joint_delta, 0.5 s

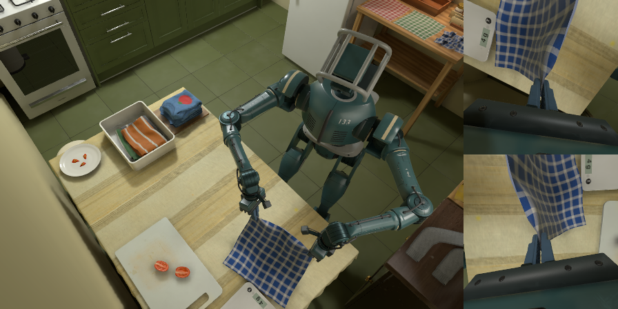R joints 84 23 -80 77 87 -79 -36, 559 -46 927, 12 27 -95, 99 -2 11, 5. L joints 91 43 -90 83 95 -79 -50, 556 207 922, 10 -19 -98, -99 -1 -10, 5. Torso joints 345. Base. Camera 1090 219 2180, -47 -34 -82, -59 80 1

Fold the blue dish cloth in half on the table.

R573544543627532428596499 L578558549618526421580499 B500500500
